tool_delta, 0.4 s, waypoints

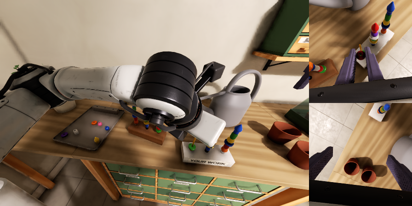R 418 120 192, 0 100 0, -24 0 97, 128. L 128 259 218, 45 79 42, 69 0 -73, 21. Base. Head 6 35. Camera 448, 0 57 82, 100 0 0

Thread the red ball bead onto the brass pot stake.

R500500500 L525499524500500500479 B500500500
